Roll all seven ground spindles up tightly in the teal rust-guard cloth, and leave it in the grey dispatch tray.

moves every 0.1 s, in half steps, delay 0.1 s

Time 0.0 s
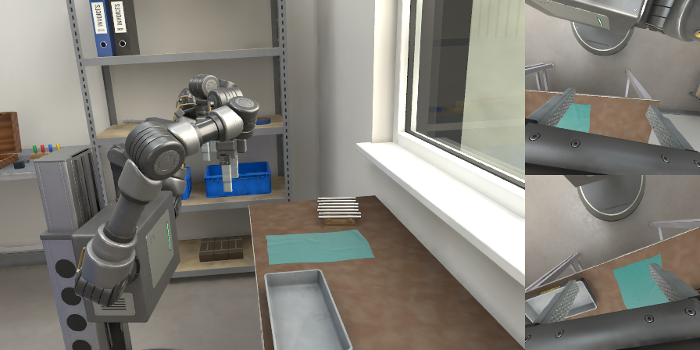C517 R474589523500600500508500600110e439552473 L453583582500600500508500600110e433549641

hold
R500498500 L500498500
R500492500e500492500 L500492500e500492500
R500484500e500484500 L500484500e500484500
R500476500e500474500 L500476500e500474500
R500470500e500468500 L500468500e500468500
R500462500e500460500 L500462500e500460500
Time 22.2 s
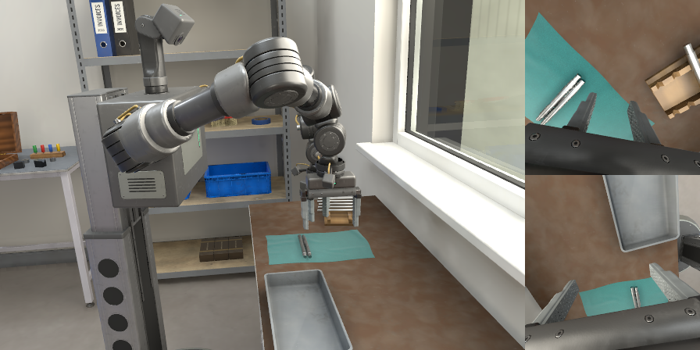C517 R535609490500600500400500497110e504514443 L539634568500600500576500565049e529533620

L550498587500440500500
L549500585500442500500
L549502585502442499500e487504558
L546506580502446499500
L543506574500448500500
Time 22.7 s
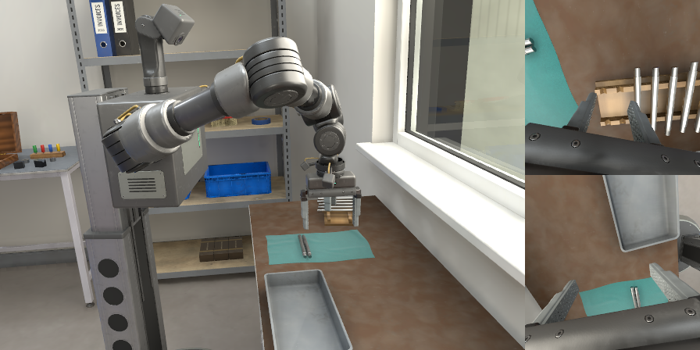C517 R535608490500600500400500497110e504514443 L552634589500600500533500594049e526535636

L535506561500458500500
L526506545500468500500
L514504524
L505500509500494500500
hold
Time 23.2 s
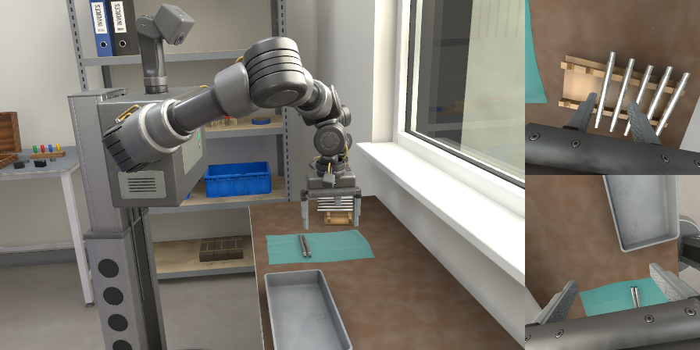C517 R535609490500600500400500497110e504514443 L557635599499600500510500599049e524538642

hold
hold
L500508500
L500518500
L500524500
L502524499
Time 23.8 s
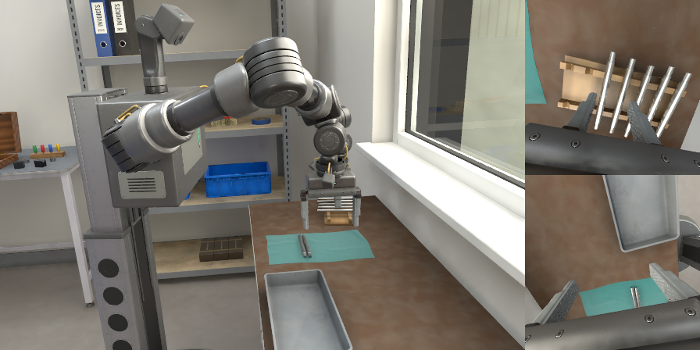C517 R535609490500600500400500497110e504514443 L557637599499600500510500599049e525540642

L500520500
L500514500502500499460
L500508500502500499460
L499504498500500500460
L498502504500500500466
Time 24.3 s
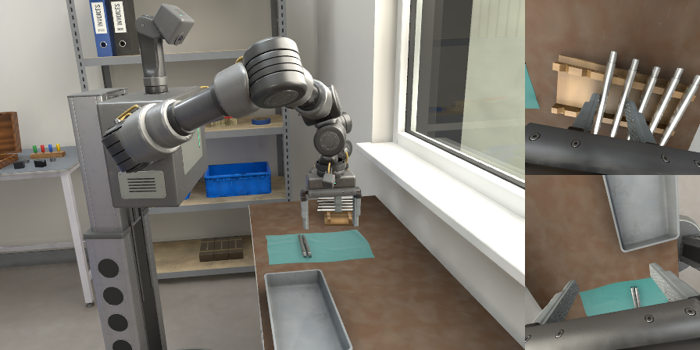C517 R535609490500600500400500497110e504514443 L558641599500600500511500599027e525542641

hold
hold
L499502503
hold
hold
hold
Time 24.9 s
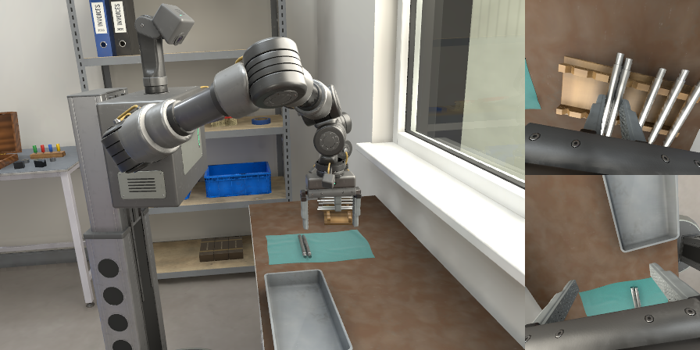C517 R535609490500600500400500497110e504514443 L557641599500600500511500599023e525542641

L499500503
L499490503
L497480499500504500500e499482498
L493470483498512501500e499470491
L487466466496522505500e502470483
L478470446495534507500e506478474
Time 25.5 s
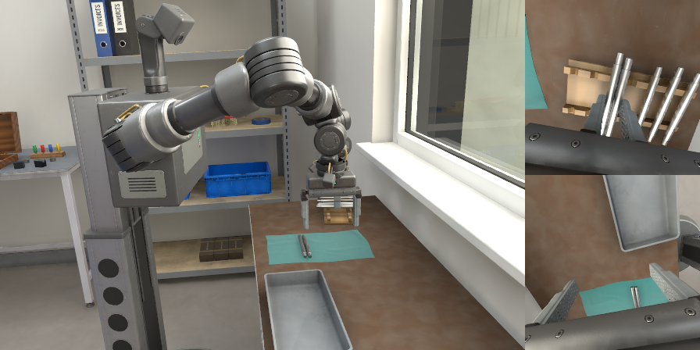C517 R535609490500600500400500497110e504514443 L556637596498600499518501598023e525538640

L472478428493546508500
L464490417492556509500
L463496413490558510500
L463498413490558510500
L464500414490558510500
